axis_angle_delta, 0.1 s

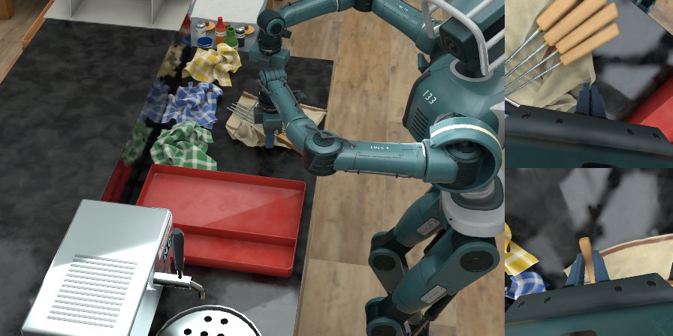R 547 -268 47, 0 0 -100, -97 24 0, 16. L 510 -10 38, 1 1 -100, -25 97 0, 3. Base. Camera 341 1548 1359, 10 -73 -67, -99 -15 1

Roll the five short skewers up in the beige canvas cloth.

right position: -0.8 0.9 0.0; rotation: 0.05 -0.05 -1.00 3.4; gripper: 0.9
left position: -0.6 0.7 0.1; rotation: 0.00 0.00 1.00 3.9; gripper: 0.4
